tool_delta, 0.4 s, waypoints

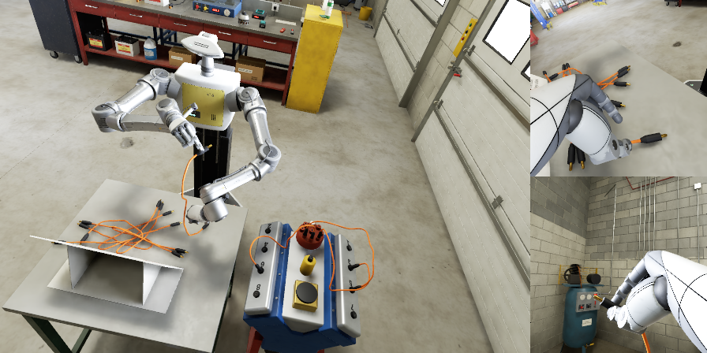R -124 650 828, 68 50 -54, -6 -69 -72, 0, tips 17 40 133, 18 60 135, 7 49 67, -11 46 60. L -127 1089 886, 13 95 27, 95 -4 -33, 16, tips 15 -28 134, 16 -73 135, 7 -47 80, -11 -43 72. Base. Camera 1200, 10 66 74, 99 -14 0

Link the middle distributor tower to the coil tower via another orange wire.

R501499500500500500500t505531485i505469483m500500500r500499501 L496494515500501502499t501500500i500500500m500500499r500500500 B500500500
